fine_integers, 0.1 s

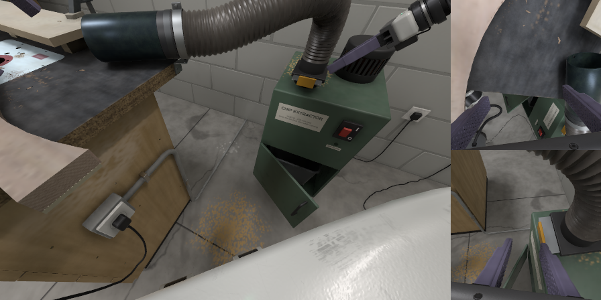R 528 -503 848, 50 38 -78, 51 -85 -9, 48. L 509 184 1002, 15 -42 -90, 93 -26 28, 128. Camera 141 -24 1090, 59 -20 -78, -32 -95 0
52790,-50302,84769,-26561,-6941,-8895,4805,50933,18387,100206,21860,15713,-1736,12752

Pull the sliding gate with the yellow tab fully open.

54664,-51122,83184,-25194,-8039,-10368,3807,50947,18376,100178,21870,15719,-1738,12752
